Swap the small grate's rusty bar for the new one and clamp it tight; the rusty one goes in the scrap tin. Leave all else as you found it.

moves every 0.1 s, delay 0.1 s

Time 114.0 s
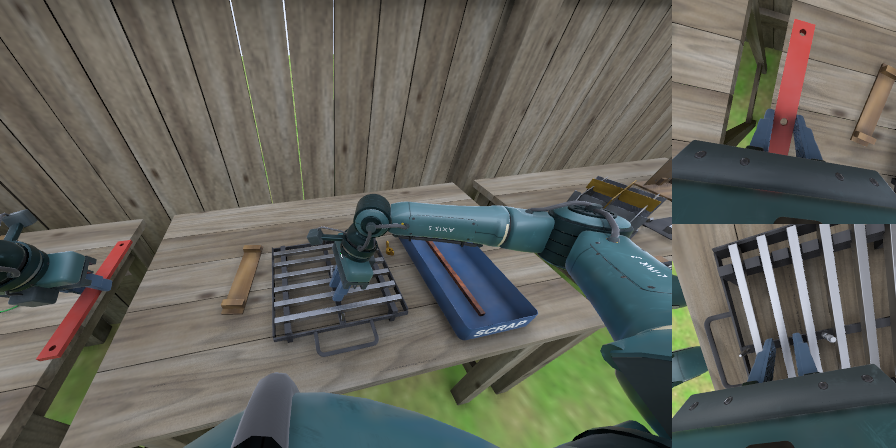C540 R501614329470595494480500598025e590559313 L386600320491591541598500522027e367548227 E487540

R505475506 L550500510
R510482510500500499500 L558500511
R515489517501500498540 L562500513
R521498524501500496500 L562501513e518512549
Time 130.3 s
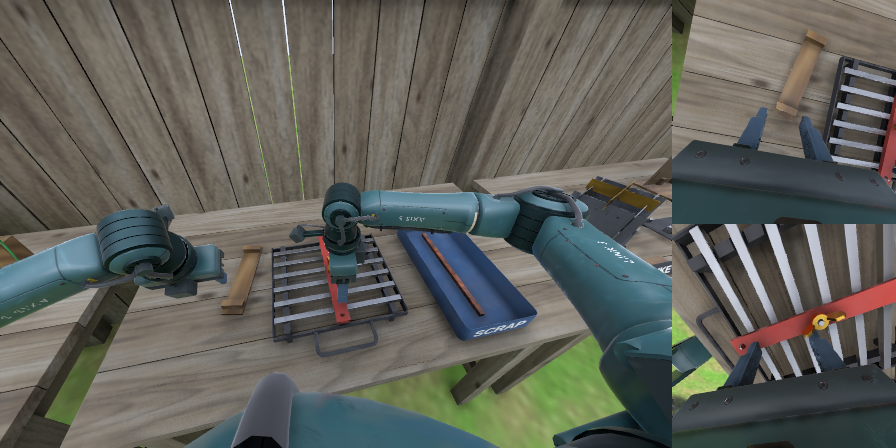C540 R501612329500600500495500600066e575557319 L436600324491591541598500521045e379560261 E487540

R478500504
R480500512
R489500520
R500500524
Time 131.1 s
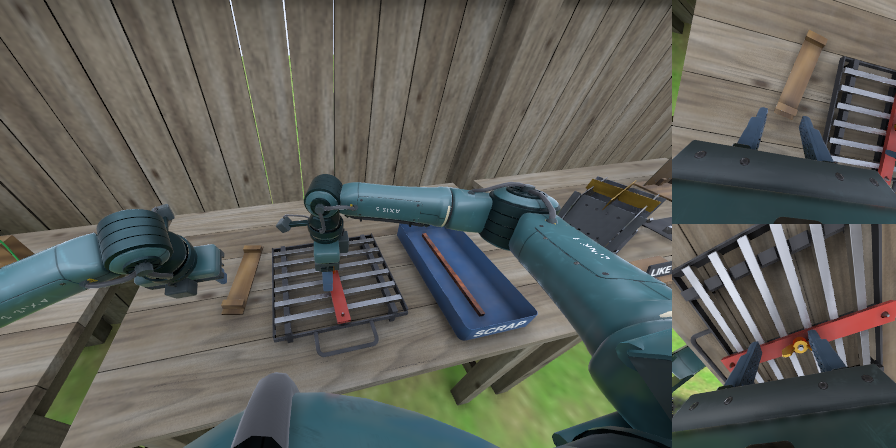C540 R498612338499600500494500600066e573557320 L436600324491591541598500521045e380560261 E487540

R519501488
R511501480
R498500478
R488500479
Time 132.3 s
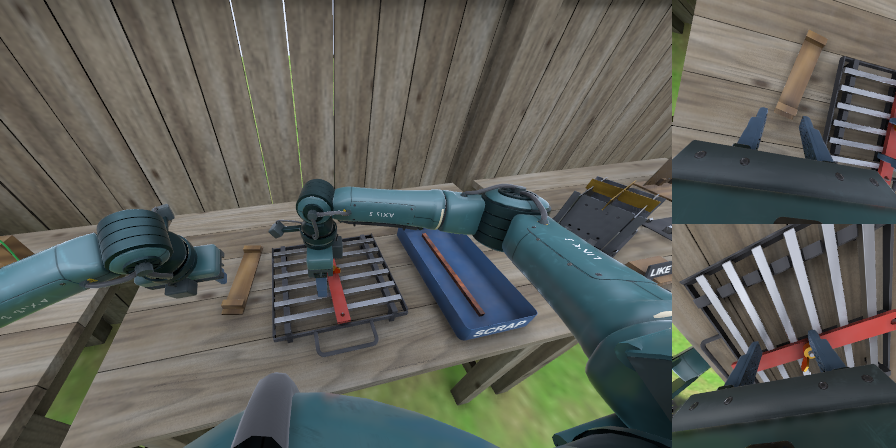C540 R494613337500600499494500600065e568557321 L436600324491591541598500521045e379560261 E487540

R524500504
R523500502
R506501508
R488501515
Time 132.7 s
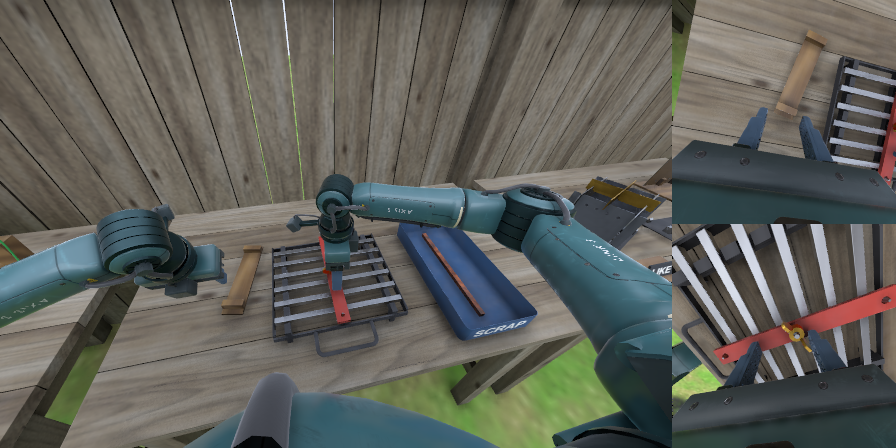C540 R502613339499600500494500600066e574557320 L436599324491591541598500521045e379560261 E487540

R486500512
hold
hold
R500500500500500500462
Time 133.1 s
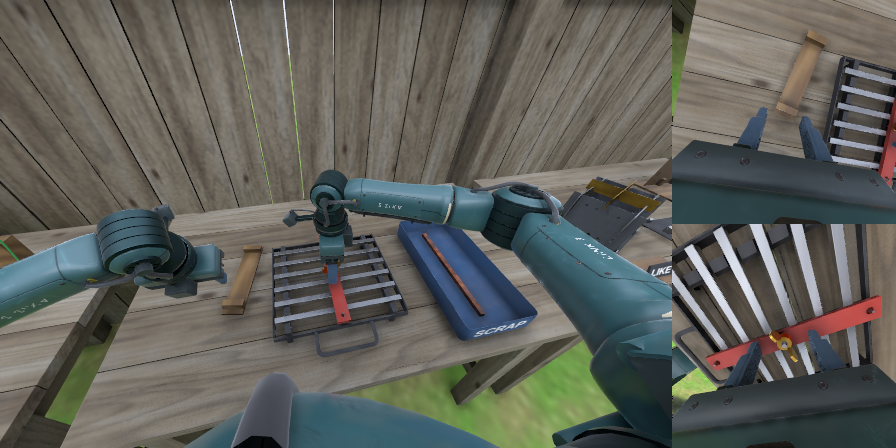C540 R498613343500600500494500600066e570557321 L436600324491591541598500521045e379560261 E487540

hold
hold
hold
hold
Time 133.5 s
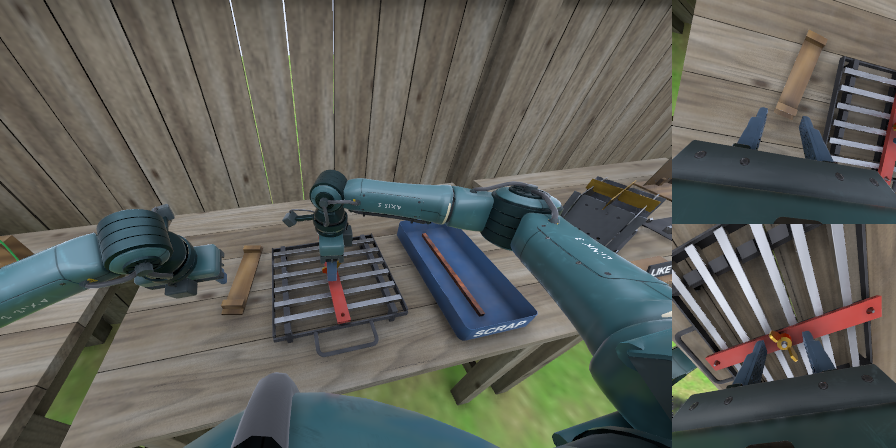C540 R498613343500600500494500600042e570557321 L436600324491591541598500521045e379560261 E487540

hold
hold
hold
R500500500501522500500
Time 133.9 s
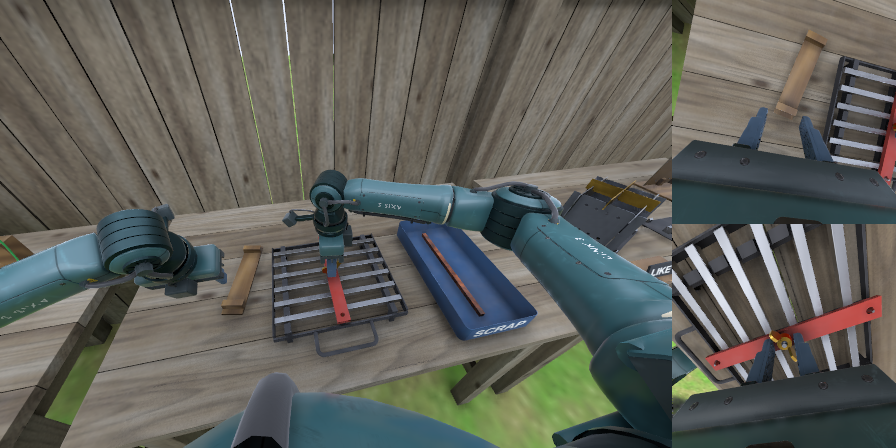C540 R498613343500600500494500600028e570557321 L436600324491591541598500521045e379560261 E487540

R500500500501544500500
R500500500500552500500e499501500
R500500500500552500500
R500500500500552500500
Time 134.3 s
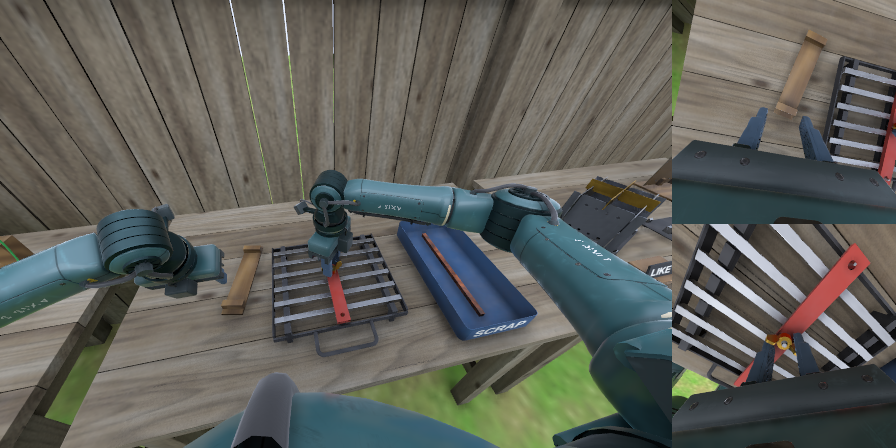C540 R498613343500600500561500579028e570558320 L436600324491591541598500521045e379560261 E487540

R500500500500551500500
R500500500500540500500
R500500500500529500500
R500500500500524500500
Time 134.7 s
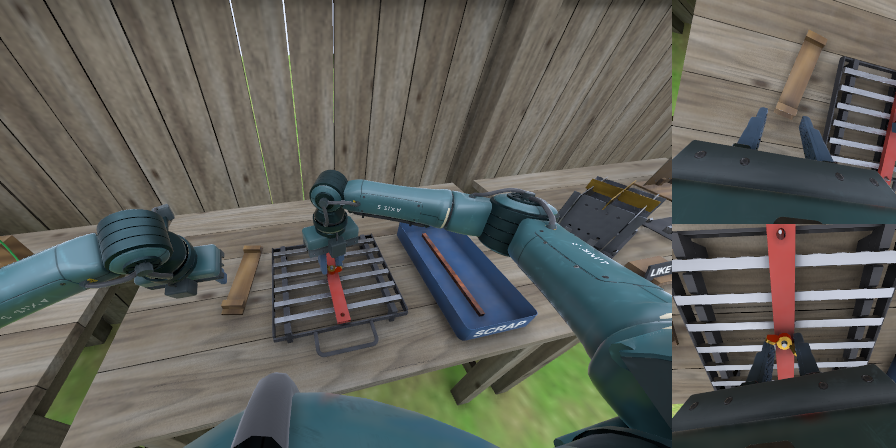C540 R498613343500600500596500529028e570560320 L436600324491591541598500521045e379560261 E487540

R500500499500523500500
R500500499500523500500
R500500499500523500500
R500500499500523500500
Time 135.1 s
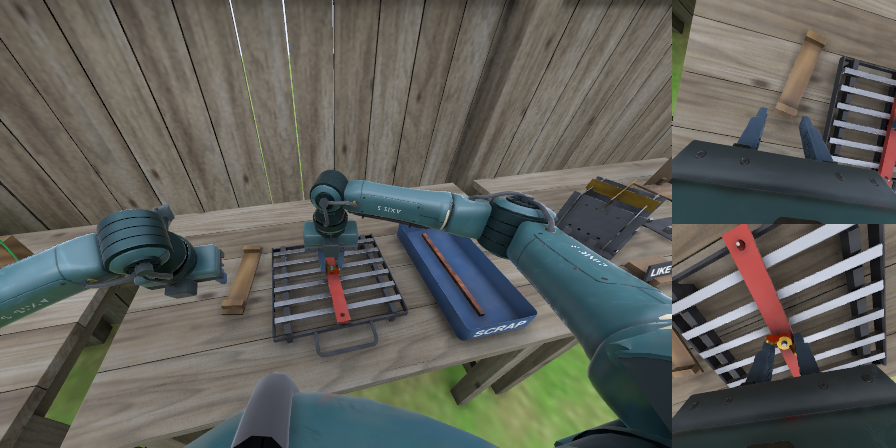C540 R498613343500600500600500495028e570561320 L436600324491591541598500521045e379560261 E487540

R500500499500522500500
R499500499500517500500
R499500499500512500500
R499500499500510500500
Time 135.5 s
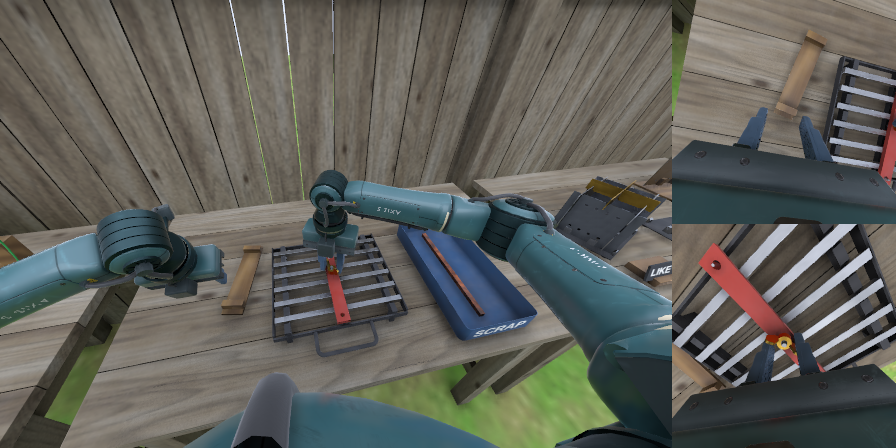C540 R498613343500600500596500471029e569562319 L436600324491591541598500521045e379560261 E487540

R499500499500509500500
R500500500500499500500
hold
hold
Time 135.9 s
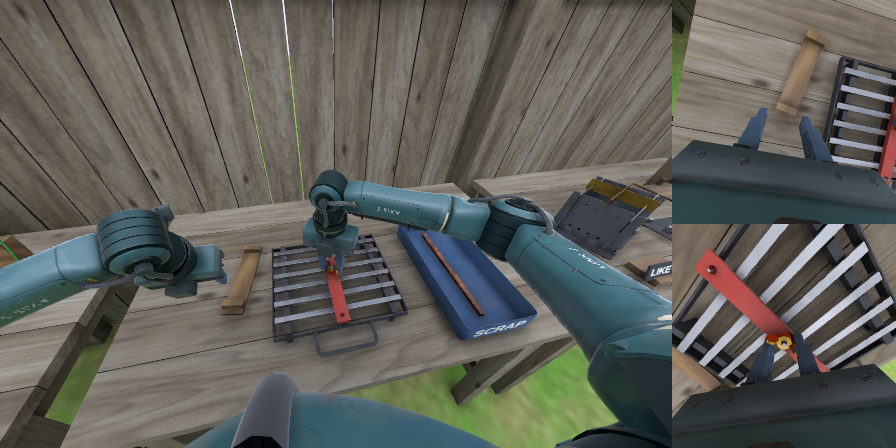C540 R498613343500600500595500470028e569562319 L436600324491591541598500521045e379560261 E487540

hold
hold
R500500500500496500522
R500498500500492500540
R500489500500494500540
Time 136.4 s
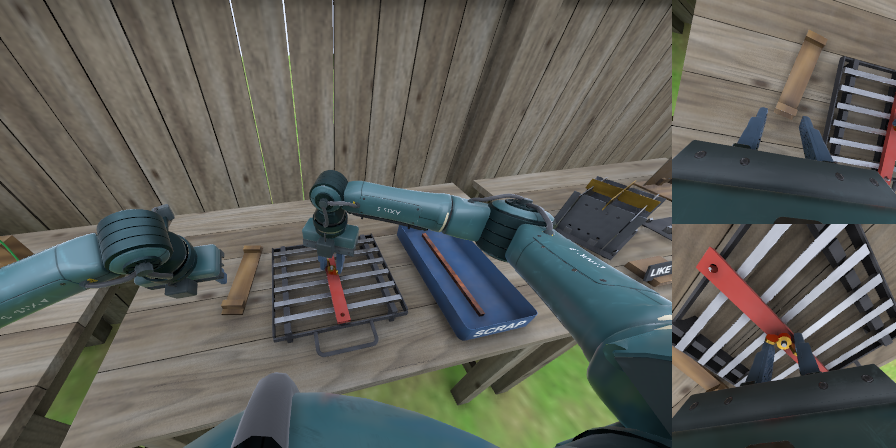C540 R498613343500600500596500474038e569561320 L436600324491591541598500521045e379560261 E487540

R500479500500498500540
R502473501500500500539
R506471501501500500500
R512475502503498500500
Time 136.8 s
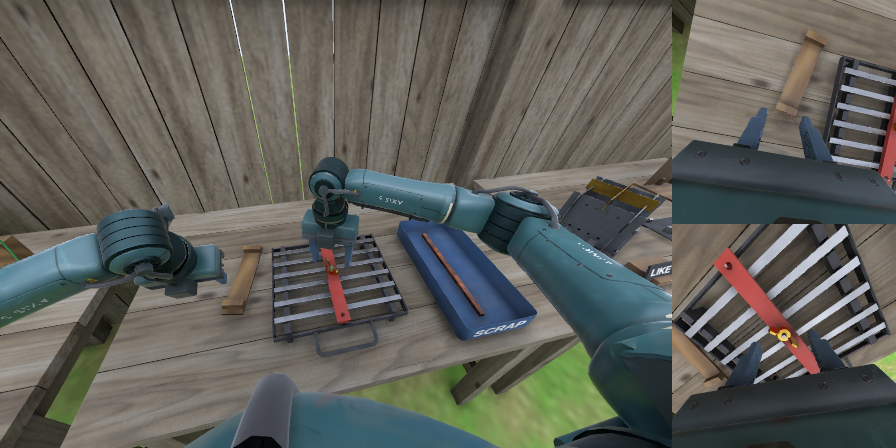C540 R499604343500600501597500477074e571557321 L436600324491591541598500521045e379560261 E487540

R518480504505496500500
R526486506507494500500
R535490508510492501500
R547492511514490501500
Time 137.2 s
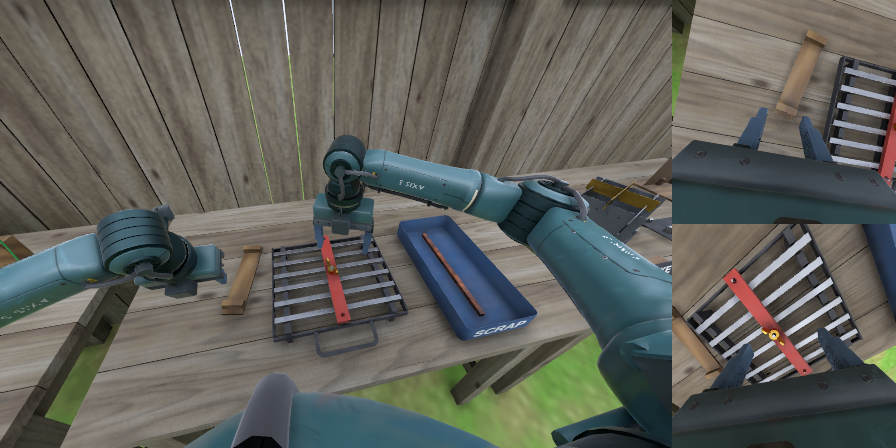C540 R508595345499599510599503484090e582553318 L436600324491591541598500521045e379560261 E487540

R556491513517488500500
R557491513517488499500
R553492511515489498500
R541493509511492498500
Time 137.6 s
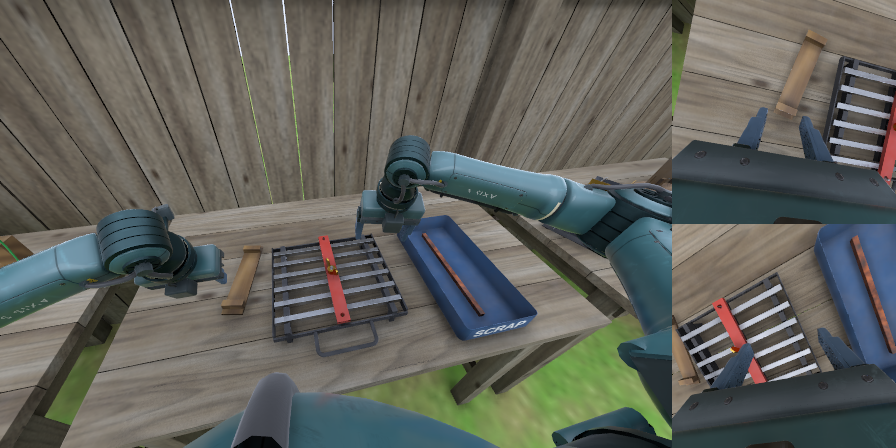C540 R532592351496594534600504502090e606550304 L436600324491591541598500521045e379560261 E487540

R528495506507495498500
R514498503503498499500
hold
R500500500
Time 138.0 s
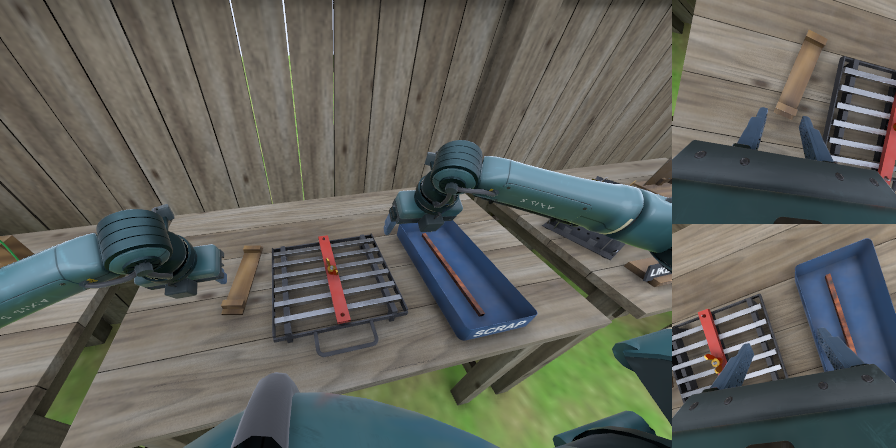C540 R542590353495591542600501509090e613549298 L436600324491591541598500521045e379560261 E487540

hold
hold
hold
hold
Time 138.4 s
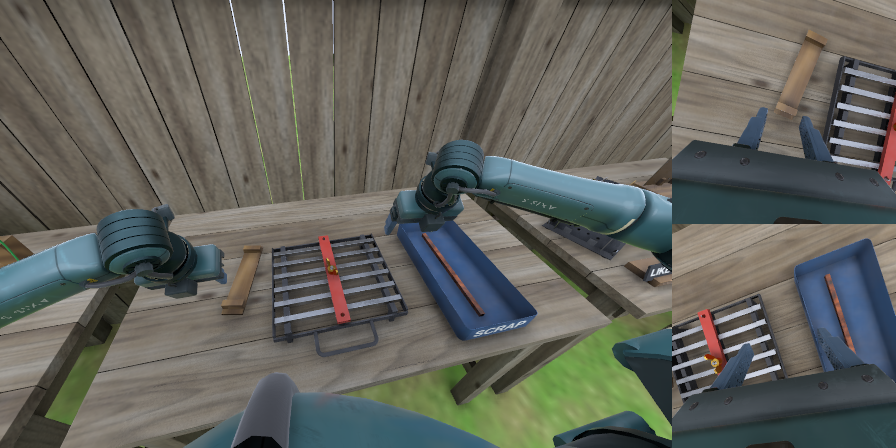C540 R542590353495591542600501509090e613549298 L436600324491591541598500521045e379560261 E487540

hold
hold
hold
hold
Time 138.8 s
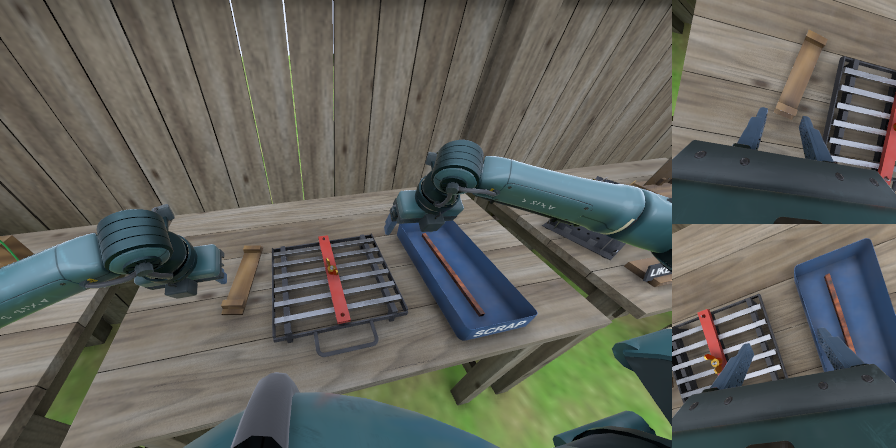C540 R542590353495591542600501509090e613549298 L436600324491591541598500521045e379560261 E487540

done
